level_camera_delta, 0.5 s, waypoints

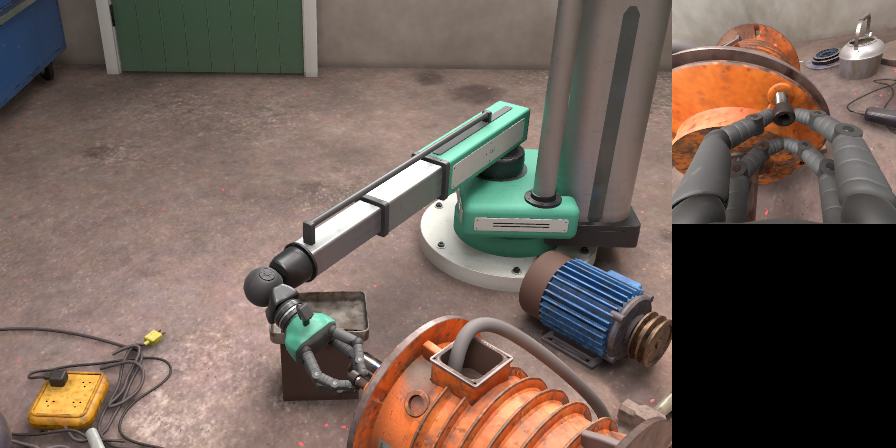R 21 919 1022, 65 31 -69, -76 26 -60, 16, tips 18 -16 146, 18 16 145, -18 4 143, -18 -6 143. Camera 1184, 0 51 86, 100 1 0

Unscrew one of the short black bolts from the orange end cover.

R489497489433470568485t500523489i500468483m500475483r500525484
